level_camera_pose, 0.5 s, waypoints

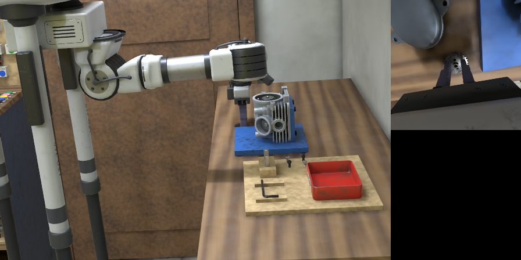R 99 642 1915, 0 100 0, -7 0 -100, 24. Base. Camera 657, -3 32 95, 100 8 0
R525660729500600500493500400024 B500500500

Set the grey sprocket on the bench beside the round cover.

R525658729500600500493500400027
